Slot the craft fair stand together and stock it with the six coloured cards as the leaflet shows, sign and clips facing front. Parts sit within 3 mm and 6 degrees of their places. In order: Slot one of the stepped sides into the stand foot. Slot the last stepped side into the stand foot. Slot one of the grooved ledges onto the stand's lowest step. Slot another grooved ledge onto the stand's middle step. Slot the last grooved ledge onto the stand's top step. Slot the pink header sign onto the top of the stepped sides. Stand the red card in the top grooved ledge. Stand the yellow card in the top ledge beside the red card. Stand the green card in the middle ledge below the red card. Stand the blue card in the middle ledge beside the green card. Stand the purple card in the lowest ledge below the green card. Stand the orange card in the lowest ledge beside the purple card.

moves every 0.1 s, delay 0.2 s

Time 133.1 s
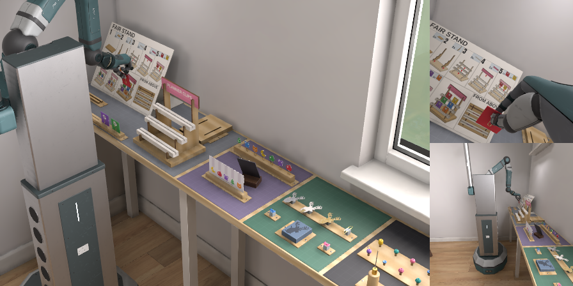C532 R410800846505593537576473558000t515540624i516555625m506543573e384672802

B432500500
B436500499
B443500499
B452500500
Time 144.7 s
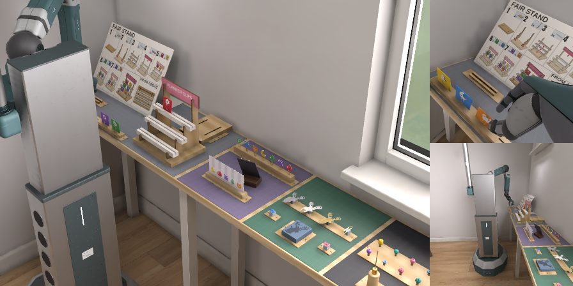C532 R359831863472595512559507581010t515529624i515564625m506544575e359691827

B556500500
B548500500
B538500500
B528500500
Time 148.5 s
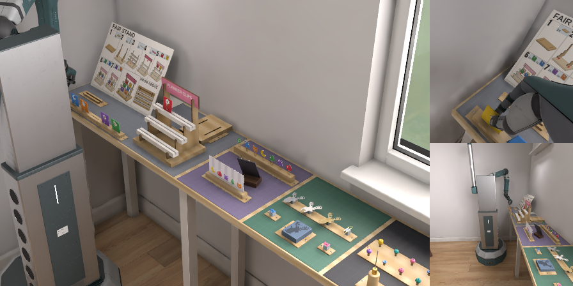C532 R334835890473596511558507581000t515537625i516553626m506544573e334696858

R526471494505505497500
R535468493506507496500
R538466492507507496500
R540465492507508495500
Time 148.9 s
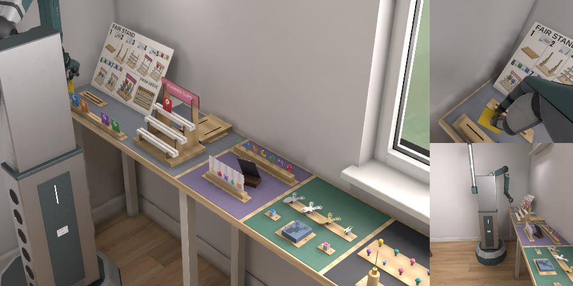C532 R342825889477596517562501578000t515537624i516553626m506544572e337688853

R539465492507508494500
R537468492506507495500
R533472493505506495500
R527477494504505496500
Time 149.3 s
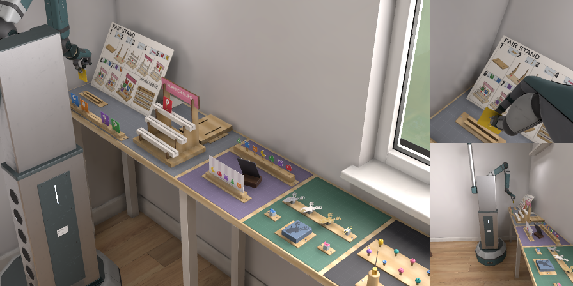C532 R358810887486595528570489571000t515537624i516553626m506544572e344678844

R520483495504504496500
R512490497
R505497499
hold
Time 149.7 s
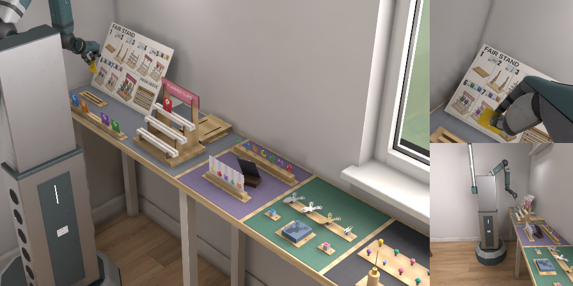C532 R368801885493593535574481565000t515537624i516553626m506544572e347671837

hold
hold
B495500500
B488500500
B478500500
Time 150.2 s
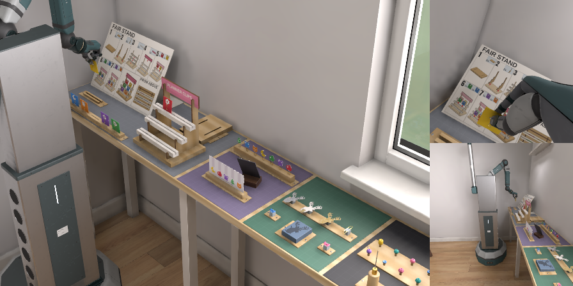C532 R369801885493593535574481565000t515537624i516553626m506544572e348671836

B469500500
B460500500
B453500500
B445500500
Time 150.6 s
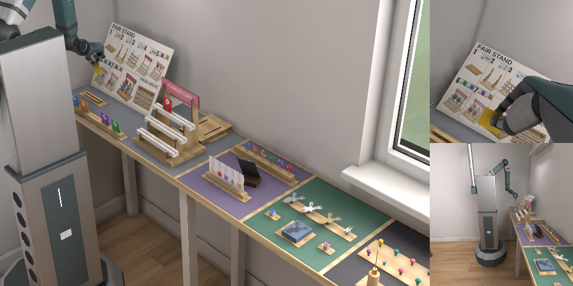C532 R374801879493594535574481565000t515537624i516553626m506544572e353671830

B439500500
B435500500
B431500500
B428500501
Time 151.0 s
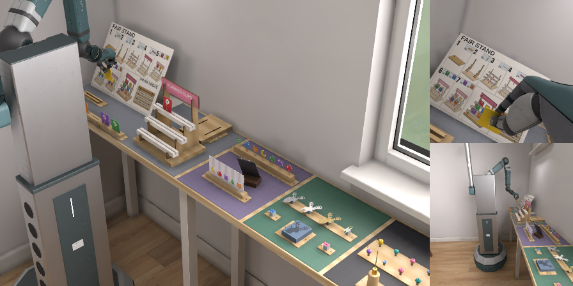C532 R389801863493593535574481565000t515537624i516553626m506544572e368671814

B426500501
B426500500
B426500500
B428500500
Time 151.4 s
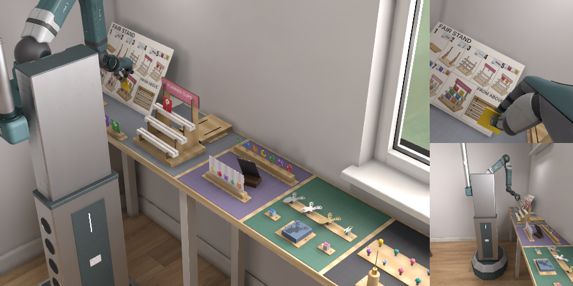C532 R408801842493593535574481565000t515537624i516553626m506544572e388671793

B432500500
B437500500
B443500500
B449500500
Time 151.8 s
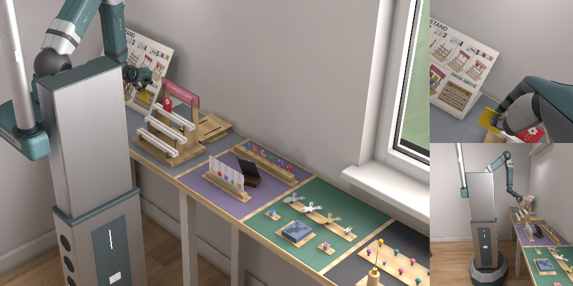C532 R429801820493593535574481565000t515537624i516553626m506544572e408671771

B456500500
B464500500
B473500500
B483500500
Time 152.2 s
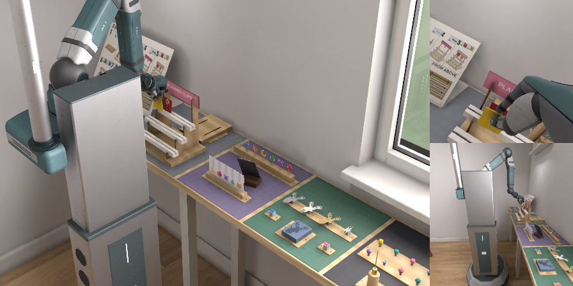C532 R443801804493593535574481565000t515537624i516553626m506544572e423671756

B492500501
hold
hold
hold
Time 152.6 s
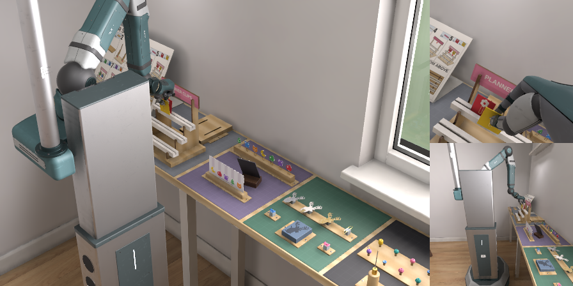C532 R449801798493593535574481565000t515537624i516553626m506544572e428671750

hold
R510503495502502498500
R519506492504504496500
R524509490505505495500
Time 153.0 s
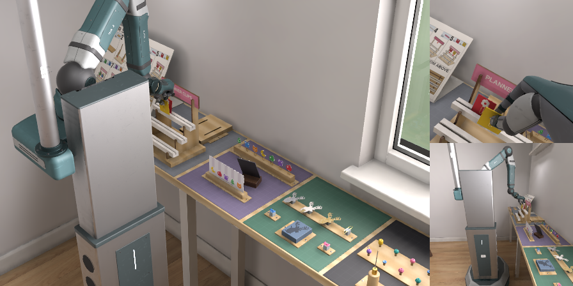C532 R448801798493593535574481565000t515537624i516553626m506544572e428671750

R524508491504504495500
R519506493503503495500
R513504494502503497500
R507502496
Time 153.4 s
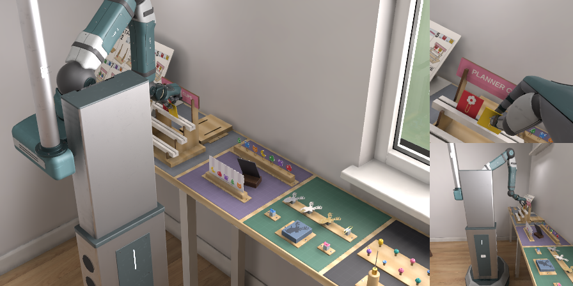C532 R457804795501591540576473559000t515537624i516553626m506544572e435677751

R503500498501501499500
hold
hold
R500501501
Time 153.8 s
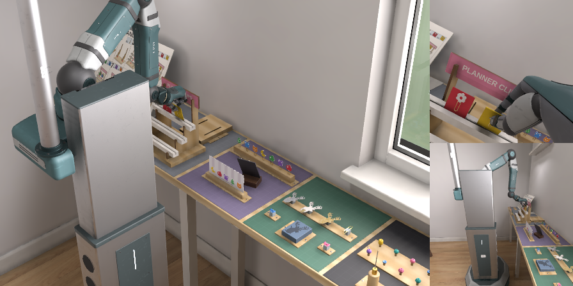C532 R461805794505590543576469557000t515537624i516553626m506544572e437679751

R501502501
R501503500
R500503500
R500503500
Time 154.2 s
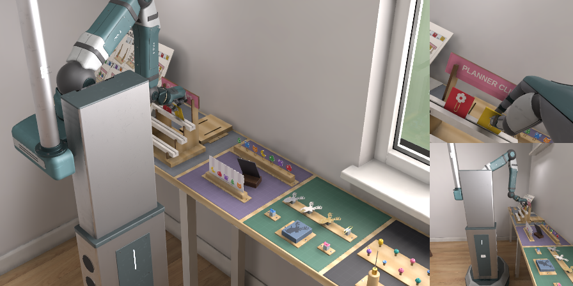C532 R461805794505590543576469557000t515537624i516553626m506544572e437679751

R500503500
R500502500
hold
hold
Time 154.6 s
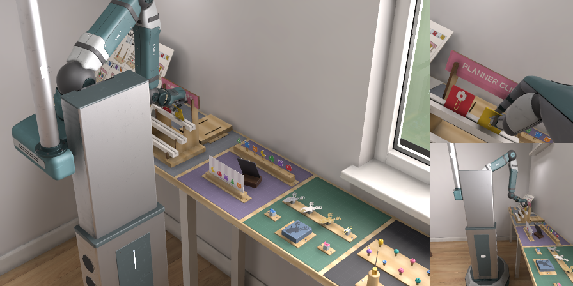C532 R461807794505590543577469557000t515537624i516553626m506544572e438681752

R500498500
R500496500
R500495500
R500496500
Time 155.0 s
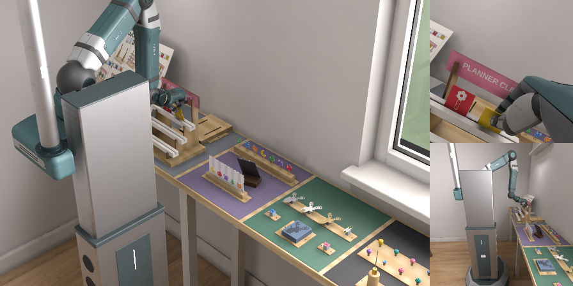C532 R461806794505590543576469557000t515537624i516553626m506544572e438681752

hold
R500499500
hold
hold
R499501500500500501500
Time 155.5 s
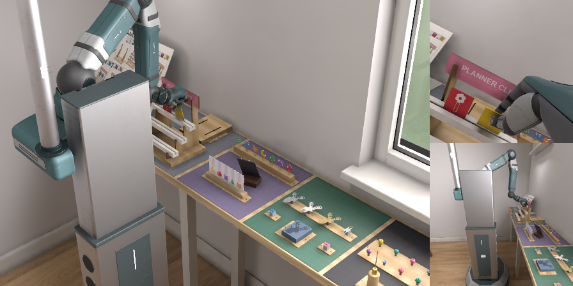C532 R461805794505590543576469557000t515537624i516553626m506544572e437679751

R499502500
R499503500
R500503500
R500503500
R500502500
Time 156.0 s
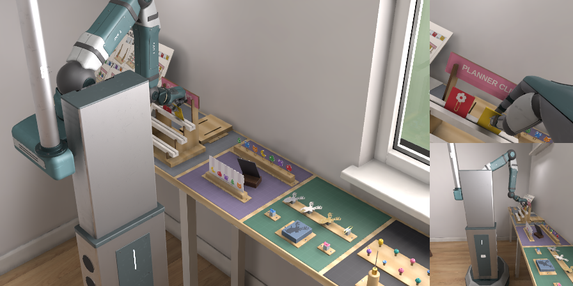C532 R461806794504590543577470556000t515537624i516553626m506544572e438680751

R500501500
hold
hold
R500501500
R501502500
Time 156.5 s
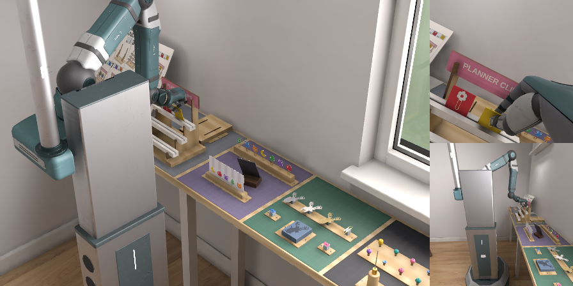C532 R461807794504590543577470556000t515537624i516553626m506544572e438681752

R501502501
R502501502
R502501502
R503501502500500499500
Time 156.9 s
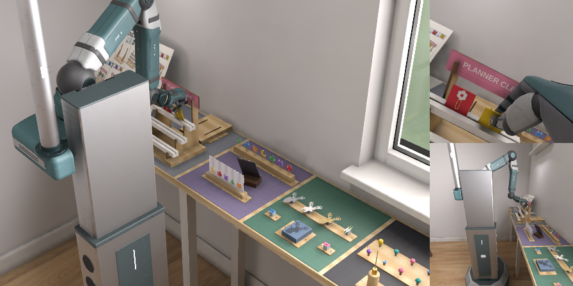C532 R461807795504590543577470556000t515537624i516553626m506544572e438681752

R503501502503500497500
R502502501505500496500
R502502502502500498500
R503500503498500502500
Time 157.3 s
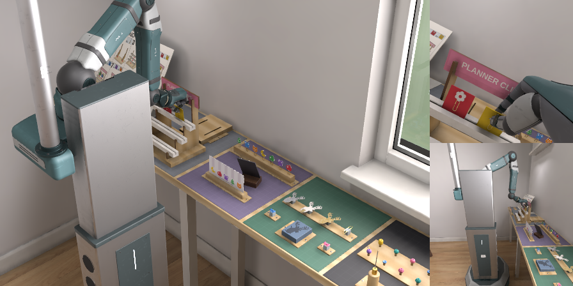C532 R462808795507589545576466556000t515537624i516553626m506544572e439682752

R503499503496500503500
R503499502495500503500
R502500502496500503500
R501500501497500502500
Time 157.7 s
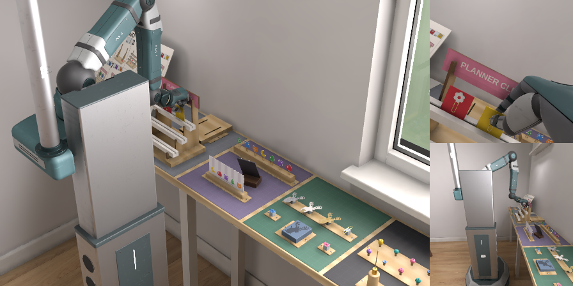C532 R464808796505591542577470557000t515537624i516553626m506544572e439682752

hold
hold
hold
Rt501499500i500501500
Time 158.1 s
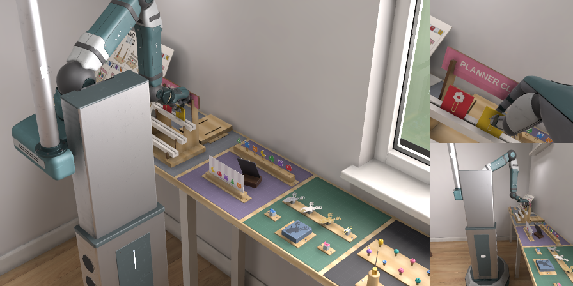C532 R464808797503592539577473557000t515537624i516553626m506544572e438680751

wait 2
Ri500501500
hold
Rt500499500
Ri500501500
hold
Rt499498500
hold
Rt499498500i500501500
Rt500498500
Rt500501500i501499499
Rt500501500
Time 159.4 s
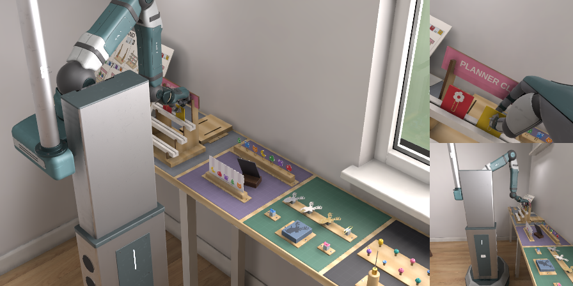C532 R464808797503592539577473558002t515533624i516556626m506544572e438680751

Rt500501500i501498499
Ri501498499
hold
Ri501498499
hold
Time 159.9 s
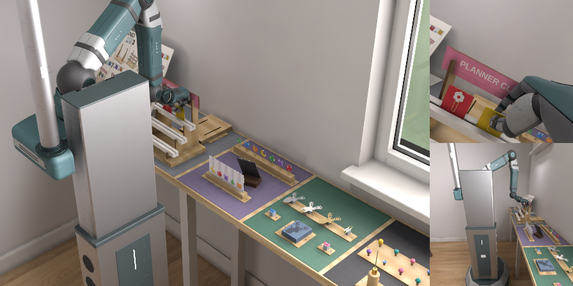C532 R464808797503592539577473558000t515534624i518554624m506544572e438680751

Ri501498499
hold
hold
Ri500498499
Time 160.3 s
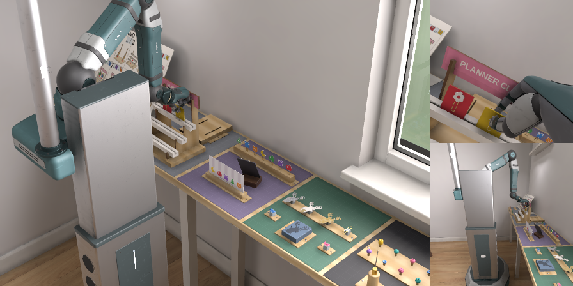C532 R464808797503592539577473558000t515534624i519552623m506544572e438680751

Rt499501500
hold
hold
hold
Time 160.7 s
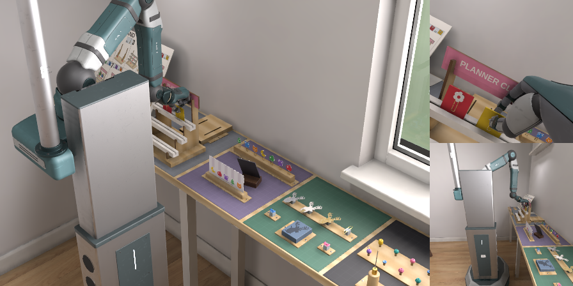C532 R464808797503592539577473558000t514534624i519551623m506544572e438680751

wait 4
R501500501
hold
R501501501
R501501501
R501500501
R501500501
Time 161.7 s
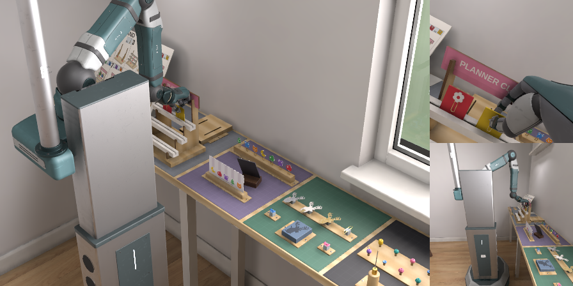C532 R464808797503592539577473557000t514534624i519551623m506544572e438681751

hold
hold
hold
R501500501
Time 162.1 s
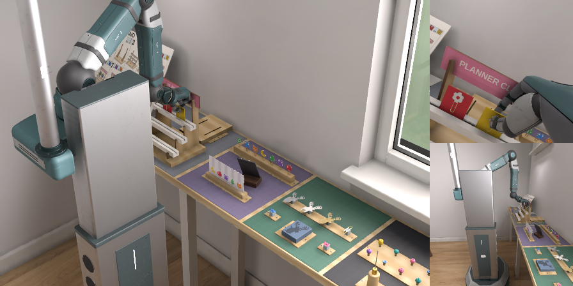C532 R464808797503592539577473557000t514534624i519551623m506544572e438681751

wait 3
Rt500499500i500501500
hold
hold
Ri500501500
Rt500499500
hold
Rt500499500i500501500
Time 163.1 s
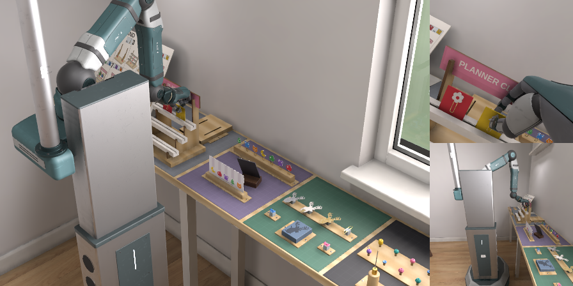C532 R465808797503592539577473557000t514533624i519552623m506544571e438681751

Rt500499500
hold
Ri500501500
hold
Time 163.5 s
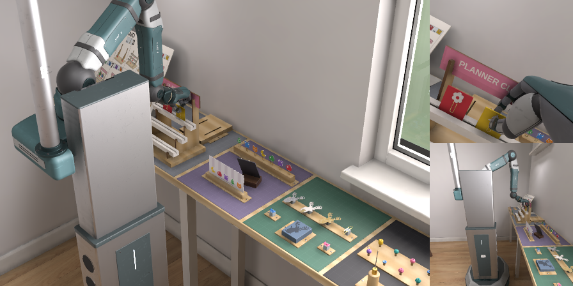C532 R465808797503592539577473557003t514531624i519554623m506544571e438681751

hold
R499500500i500501500
R499499500
R499497500
R500494500i500501500
R500491500
R500490500
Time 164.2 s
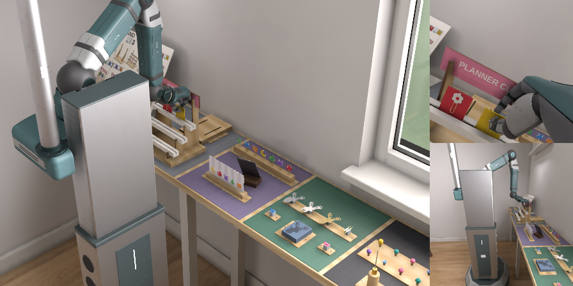C532 R464807797503592539577473557003t514532624i519555623m506544571e438680751

R498487498i500501500
R495485496
R496489497
Ri500501500
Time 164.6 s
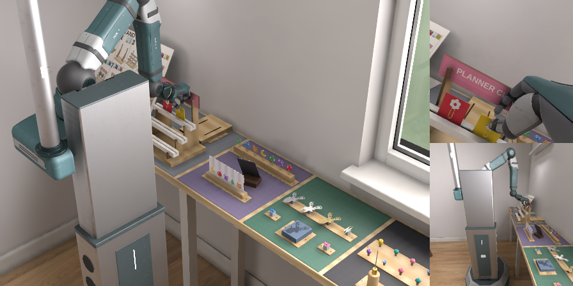C532 R464803797503592539577473557004t514532624i519556623m506544572e437676749

Ri500502501
R500500501
Ri500502501
Ri500502501
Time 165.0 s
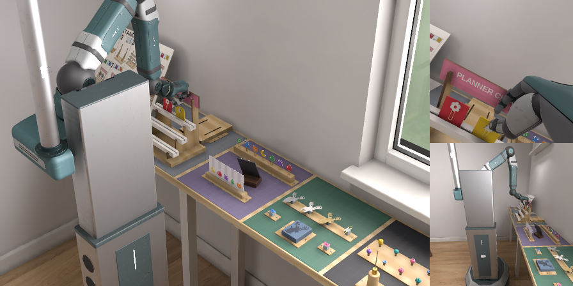C532 R463801796503592539577473558005t514532624i519558623m506544572e435674747

hold
Rt501502500i500502501m500500503
R501500494501501498500i496504501
R503499486502501495500t502511497i498495498m500500501
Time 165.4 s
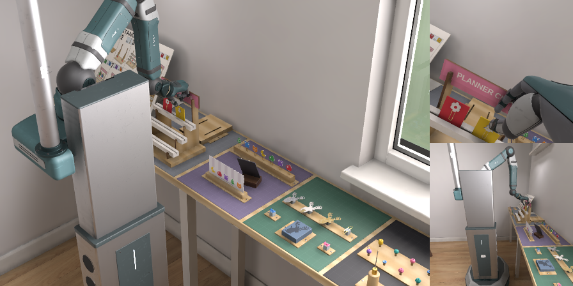C532 R463801796503592539577473558006t514532624i519560625m506544572e435674747

R505499481503501493500t501500500i497499500m500500501
R505499482503502493500t501508498i500493498m500500499
R503500487502501495500t499496501i499504501m500500501
R501501494501501498500t500506498i501495498m500500499
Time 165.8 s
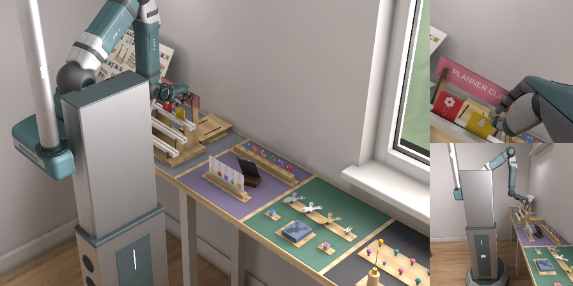C532 R465800790511590543575465555000t516537623i516558624m506544574e438676747

Rt499494502i499503502m500500501
Rt500495501
hold
Ri500501500 B505500500
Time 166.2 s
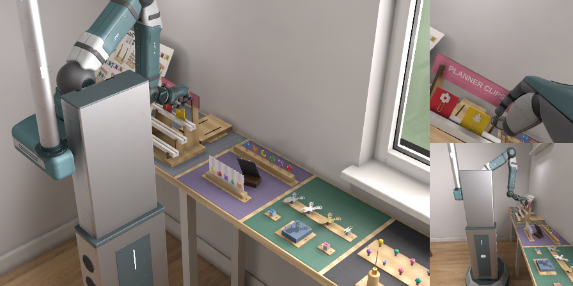C532 R465800789513589544575463554000t515537624i516558625m506544574e439677747

B518500500
B534500500
R498500502 B547500500
R498500502 B553500501
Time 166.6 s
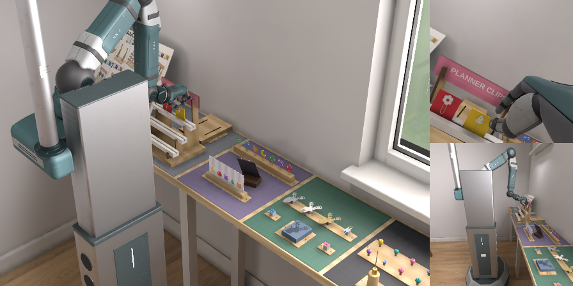C532 R463800791512589544575463554004t515533624i516560625m506544575e438677749

B552500501
B543500500
B527500500
B511500500
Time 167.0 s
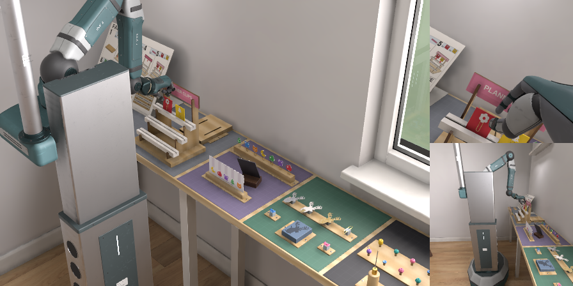C532 R448800807513589543575463554004t515533624i516560625m506544575e424677764

hold
hold
hold
hold
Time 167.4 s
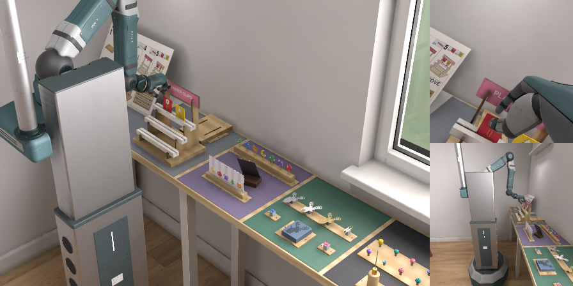C532 R445800810512589544575463554004t515533624i516560625m506544575e419677769

hold
hold
R510504502500500498500
R517509505500501495500
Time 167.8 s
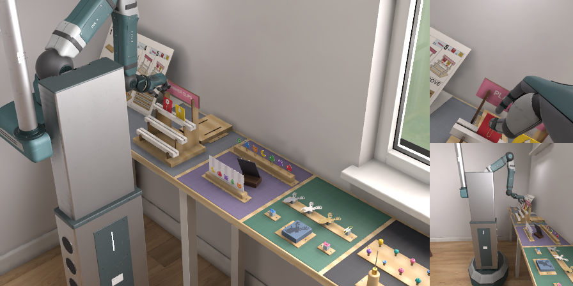C532 R445800810513589543575463554004t515533624i516560625m506544575e419677769

R516512505
R508513502500500498500
R502513500
R500511500
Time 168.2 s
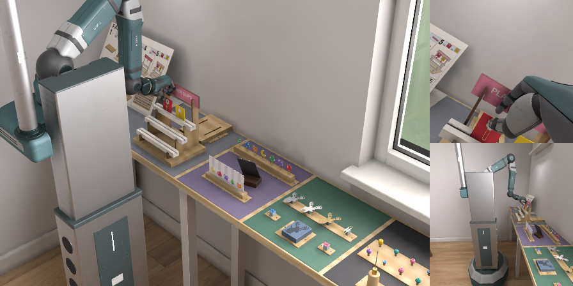C532 R450804812517589543574460554004t515533624i516560625m506544575e422681770

R501507500
hold
R500500499
hold
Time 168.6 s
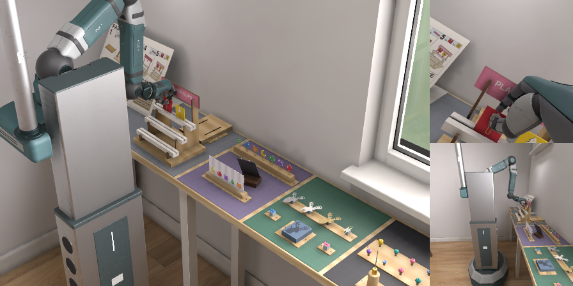C532 R451808812517588543574459554004t515533624i516560625m506544575e424685772

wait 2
R499500499
R498500499
R498500498
R498500498
